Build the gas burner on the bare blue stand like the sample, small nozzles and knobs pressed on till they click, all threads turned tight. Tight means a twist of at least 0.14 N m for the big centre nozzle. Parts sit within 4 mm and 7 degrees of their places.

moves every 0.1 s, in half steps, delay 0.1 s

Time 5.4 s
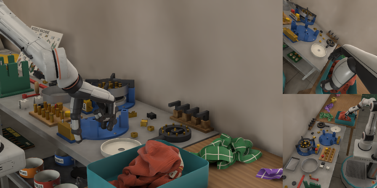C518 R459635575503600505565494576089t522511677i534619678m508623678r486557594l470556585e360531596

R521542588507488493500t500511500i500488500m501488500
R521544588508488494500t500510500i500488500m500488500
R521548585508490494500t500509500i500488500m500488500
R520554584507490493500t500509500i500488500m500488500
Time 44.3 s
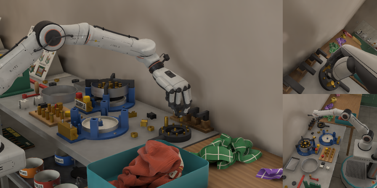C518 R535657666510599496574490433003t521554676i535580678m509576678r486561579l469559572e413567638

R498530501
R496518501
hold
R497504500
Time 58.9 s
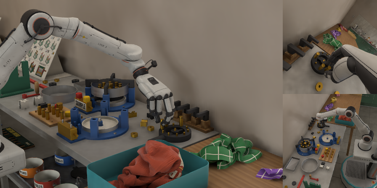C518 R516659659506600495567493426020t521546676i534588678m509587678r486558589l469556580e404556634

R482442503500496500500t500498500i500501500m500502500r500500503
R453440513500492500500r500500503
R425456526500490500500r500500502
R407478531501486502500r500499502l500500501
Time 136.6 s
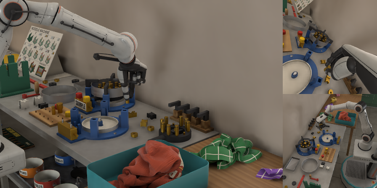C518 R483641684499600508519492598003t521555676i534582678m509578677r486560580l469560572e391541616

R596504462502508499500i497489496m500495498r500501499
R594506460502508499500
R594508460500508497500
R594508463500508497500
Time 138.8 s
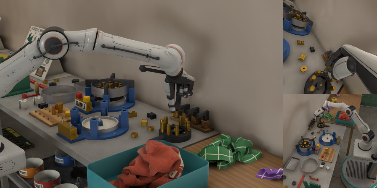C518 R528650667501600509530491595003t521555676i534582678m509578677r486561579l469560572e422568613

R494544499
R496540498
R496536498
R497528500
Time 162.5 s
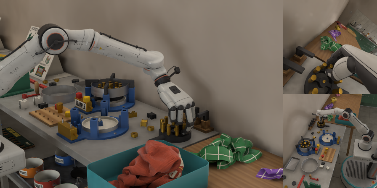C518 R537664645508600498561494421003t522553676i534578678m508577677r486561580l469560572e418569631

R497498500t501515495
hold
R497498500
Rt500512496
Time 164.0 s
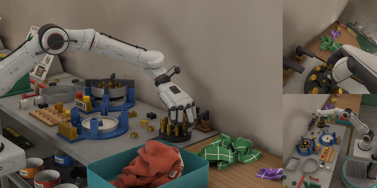C518 R537664645507600498561494421021t522546676i534588677m509588677r486559585l469558576e418569631

R499492498l501498507
R497474500i500499500m500499500r500499506l501499506
R497454500l501498504
R497444500r500500502l500500502
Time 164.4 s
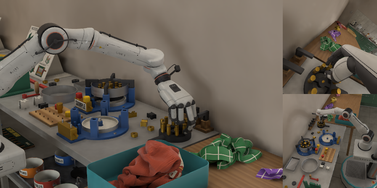C518 R537659645507600498561494421020t522546677i534587678m509588678r486557593l470555583e416567630

R497450500l500500501
R499472498t500499500
R499488498
hold
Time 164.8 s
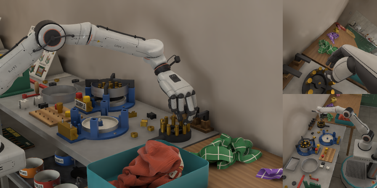C518 R537653645507600498561494421021t521545677i534587678m509588678r486557594l470555584e415565630

hold
Ri500501500
Rt520508499i502519503m501507503r500500502
Rt554532488i504556498m501540508r499500524l501497507
Rt567556467i504593476m500583499r494538568l496510540
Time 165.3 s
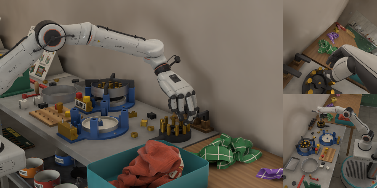C518 R537653645507600498561494421030t549556675i536613681m509603683r486556602l470554586e415565630

Rt546572447i501584463m497598478r487611564l482560562
Rt502571441i499547471m497583458r491637517l467606532
Rt486544463i499517485m498539473r496600474l479598495
Rt489516487i500509491m499511491r502528485l493543485
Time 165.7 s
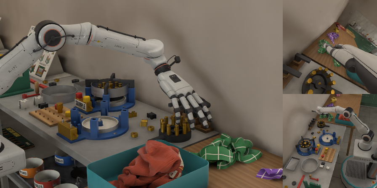C518 R537653645507600498561494421041t586642609i537697645m507713650r475693651l442654637e415565630

Rt501496504i495491509m499488511r501502498l500509493
Rt497479514i487449534m498432529r501470517l501492506
Rt483461517i488402539m500372501r505402513l509452516
Rt466446508i493397520m503378451r509371464l522403491
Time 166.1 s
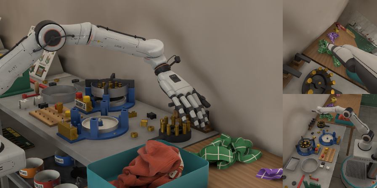C518 R537653645507600498561495421000t577623624i525645678m505631678r478650669l445645642e415565630

Rt456444492i500425500m504430432r508407429l522409450
Rt469461490i501466495m502481459r504468439l506451441
Rt482479493m501496487
Rt493496496i501493498m500500492r500500493l504501490
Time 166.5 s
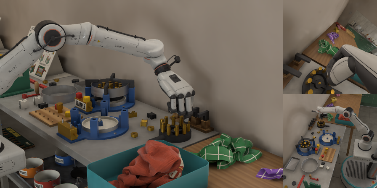C518 R537653645507600498561494421000t534566616i524573678m509562611r486557597l467554588e415565630

R498496501t497497498i500495499m500500494l502501497
R500482503499500498500t498498499
R499470506495500496500
R500474510488498489500i500499500l500500499
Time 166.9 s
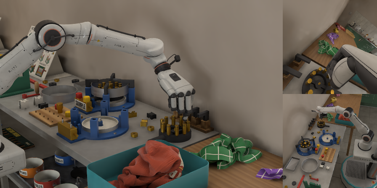C518 R537649645508600497561492421000t531563614i524568677m509562606r486557594l468555585e415565630

R500490514484496484500i500498500
R502500516483496483500i500499500
R502500516482496481500i500501500
R502500516482498481500
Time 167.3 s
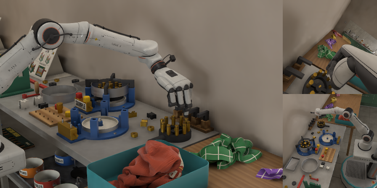C518 R539648648521597485561475425000t530563614i525567676m509562605r486557594l468555585e412564634

R502502516482498481500
R500502514483498483500
R500502514484498484500i499502501
R500502510488498486500
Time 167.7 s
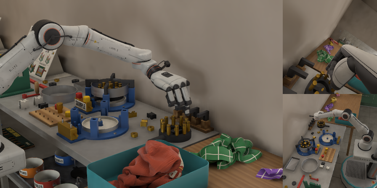C518 R540648651533591474558458430000t530562614i525565676m509562605r486557594l468555585e412566639

R500506507491498491500i500503501
R500506503
R500504500499500498500i500501500
R499500498
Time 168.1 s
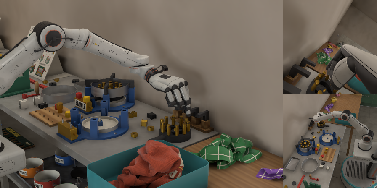C518 R541650652537588470557453432000t530562614i525568677m509562605r486557594l468555585e412568640

hold
hold
R499510498
R499526498
R499534498
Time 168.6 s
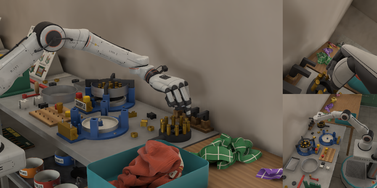C518 R540650652537588471557453432000t530562614i525568677m509562605r486557594l468555585e412568640

R499532498
R496538498
R492550499i499503501
R492548499i499502501
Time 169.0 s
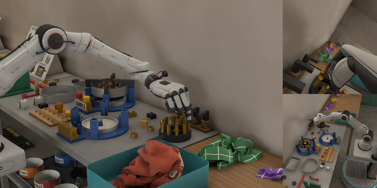C518 R541656652539587471556452432000t530562614i524574678m509562605r486557594l468555585e414571641

R495534496i500498500
R499508491i501493498
R501480494
R501470519i502489497
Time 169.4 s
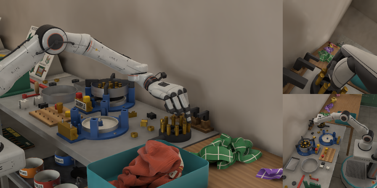C518 R540657652538587470556452433000t530562614i524572678m509562605r486557594l468555585e414571641

R497470544i501494498
R494486541i500499500
R496502522i499503501
R497518507
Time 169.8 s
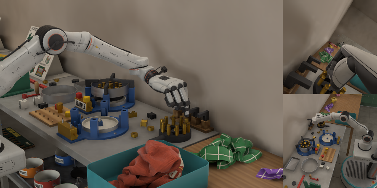C518 R540653659537588470557453432000t530562614i525565676m509562605r486557594l468555585e413573644

R497526502
R496538501
R494550499
R495550496
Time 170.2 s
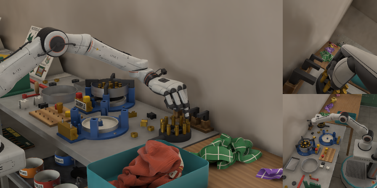C518 R540656660539587471556452432000t530562614i524571678m509562605r486557594l468555585e414575645

R495536493
R500508493i501494498
R499480496
R485470513i501494498
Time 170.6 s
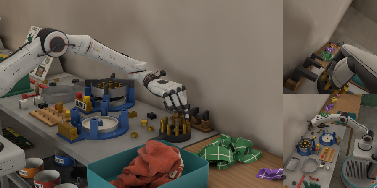C518 R540657661539587471556452433000t530562614i524571678m509562605r486557594l468555585e414575645

R470470533
R470486531i500502501
R484502516
R493518505i499503501
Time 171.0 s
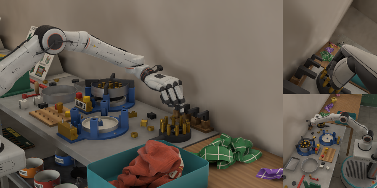C518 R535653666538588470557453432000t530562614i525566676m509562605r486557594l468555585e411572647

R497528500
R496538498
R493550497
R495550496
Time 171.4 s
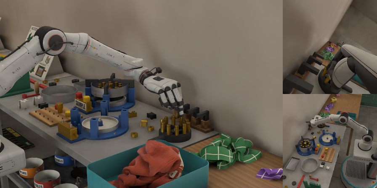C518 R534657667539587471556452432000t530562614i524570678m509562605r486557594l468555585e412574648

R497538492i501496499
R501510492i501494498
R500482493
R480472499i501494498
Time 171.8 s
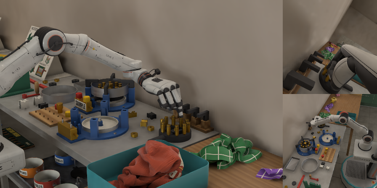C518 R534656667538587470557452433000t530562614i524570677m509562605r486557594l468555585e411573648

R457470508
R457484508i500501500
R475502506
R490518500i499503501
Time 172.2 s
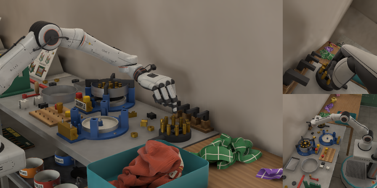C518 R528652668538588471557453433000t530562614i525565676m509562605r486557594l468555585e407568647

R496528498
R496540498
R494550499i500499500
R496546498
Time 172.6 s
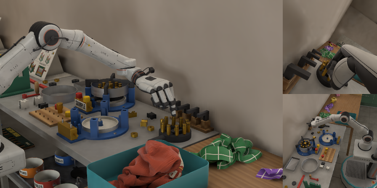C518 R527657669539587471556452432000t530562614i524572678m509562605r486557594l468555585e408569649

R498538494
R503510490i501493498
R502482489i501492498
R480470482
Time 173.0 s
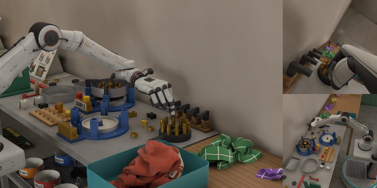C518 R526656669538587470556452433000t530562614i524569677m509562605r486557594l468555585e407569648

R456470479
R460484484i500502501
R477502492
R490520497i500502501
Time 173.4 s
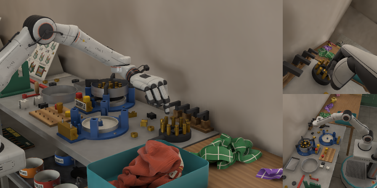C518 R520652665538588471557453432000t530562614i525566676m509562605r486557594l468555585e403562645

R496528498
R496540498
R493550497
R495548496
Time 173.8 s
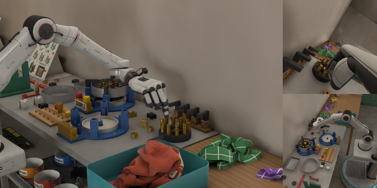C518 R519657666539587471556452432000t530562614i525569677m509562605r486557594l468555585e404563647

R497538492i500498499
R503510490i500496499
R502482486
R489472471i500497499
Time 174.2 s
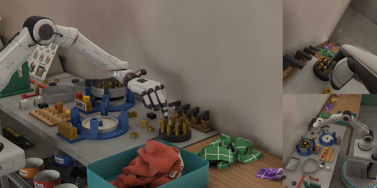C518 R519656666538587470557452433000t530562614i524569677m509562605r486557594l468555585e403563646

R476470458i500499500
R477482464i500501500
R485492479
hold
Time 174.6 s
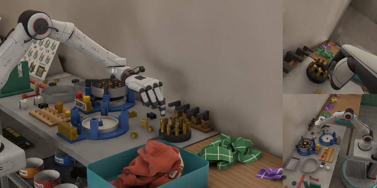C518 R515652659538588471557453432000t530562614i525567676m509562605r486557594l468555585e399556641

Ri500499500
R499500498i500501501
hold
hold
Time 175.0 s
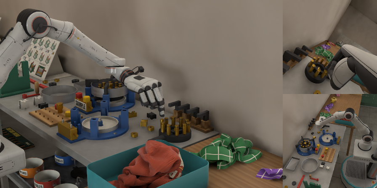C518 R515652658537588471557453432000t530562614i525567677m509562605r486557594l468555585e399556641

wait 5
R500502497
R500508497
R499518498
R497526500
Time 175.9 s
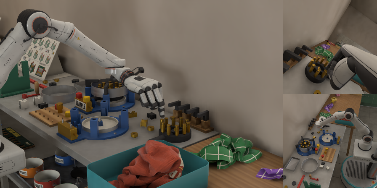C518 R515654658537588470557453432000t530562614i525567677m509562605r486557594l468555585e400557642

R496538498
R493550497
R494550495
R497536495
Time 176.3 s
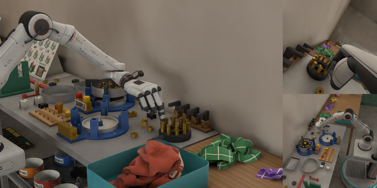C518 R514657659539587471556452432000t530562614i524571678m509562605r486557594l468555585e401558643

R500508493i500495499
R504480488
R505470469i500494498
R504470453i500497499
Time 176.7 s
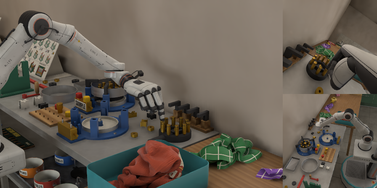C518 R515655657538588470557453433000t530562614i525567676m509562605r486557594l468555585e400556641

R501486456i500501500
R500502476
R498518490
R498528497i500498500
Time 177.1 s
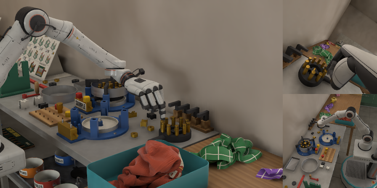C518 R515653650537588471557453432000t530562614i525568676m509562605r486557594l468555585e400554638

R497540500
R494550499
R493546497i500497499
R495538493
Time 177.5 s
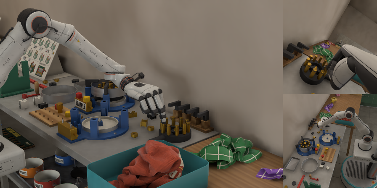C518 R515657651540587471556452432000t530562614i524572678m509562605r486557594l468555585e401556639

R501510492
R506482488
R520470473i501495498
R530470462i501496499
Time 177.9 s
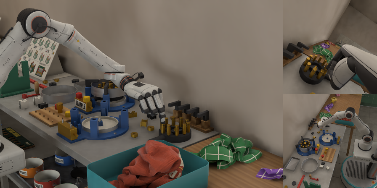C518 R516655649538588470557453433000t530562614i524568677m509562605r486557594l468555585e400555637

R523486467i500499500
R512502479i500501500
R504516492
R500528497i500502501
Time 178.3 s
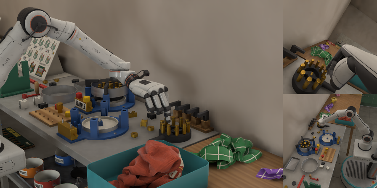C518 R521653644537588471557454432000t530562614i525565676m509562605r486557594l468555585e402555635

R496540501i499502501
R492550499i499503501
R492548496
R495538493
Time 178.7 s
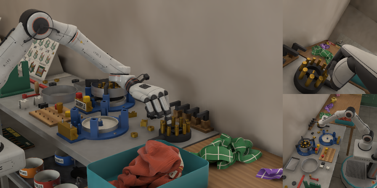C518 R520657645539587471556452433000t530562614i524572678m509562605r486557594l468555585e403556637

R500510490
R506482488i501495498
R528470485i501495498
R546470485
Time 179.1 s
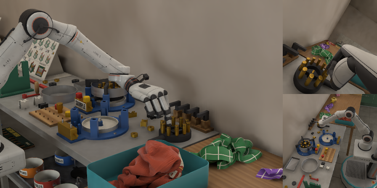C518 R521655644538588470557453433000t530562614i524568677m509562605r486557594l468555585e403556635

R538488488i500498500
R520504493i500498500
R506514498i500500501
R500526500i500502501
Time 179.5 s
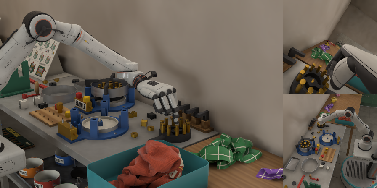C518 R529654641537588471557454432000t530562614i525566676m509562605r486557594l468555585e406558635

R496540501
R493550500
R492548496i500497499
R494538492i500496499
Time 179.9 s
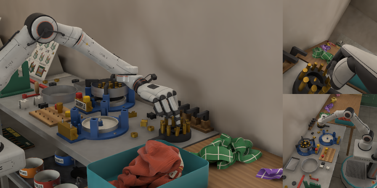C518 R529657643539587471556452433000t530562614i524574679m509562605r486557594l468555585e407560636

R499508491i501492497
R504480492i501494498
R526470502i501494498
R542470514i499500500
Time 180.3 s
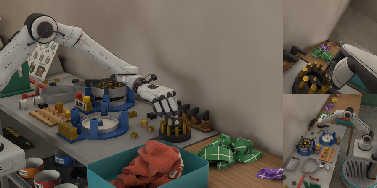C518 R530655642538588470557453433000t530562614i525566676m509562605r486557594l468555585e407560636

R535488515i500502501
R519502509
R504516502i500502501
R500528500
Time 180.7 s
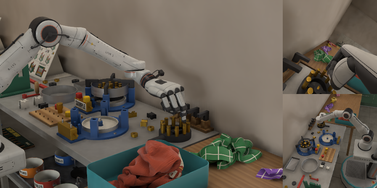C518 R536653645537588470557453432000t530562614i525567677m509562605r486557594l468555585e411564637

R497540500
R493550500
R493550497
R495536496
